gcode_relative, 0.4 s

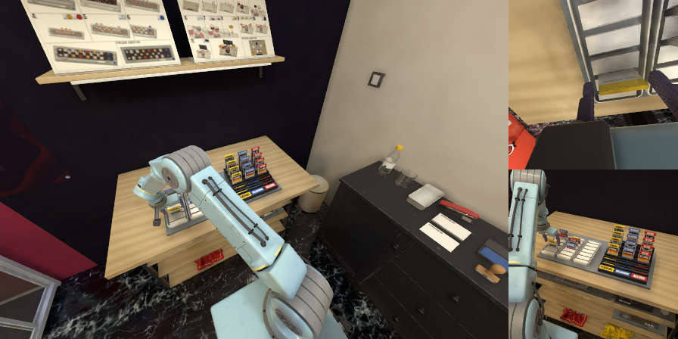R 622 298 74, 17 -1 -99, 1 -100 1, 72. Base. Camera 15 146 739, 67 -35 -65, -46 -89 0

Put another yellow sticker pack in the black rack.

G91 G1 X-0.2 Y-2.2 Z-7.9
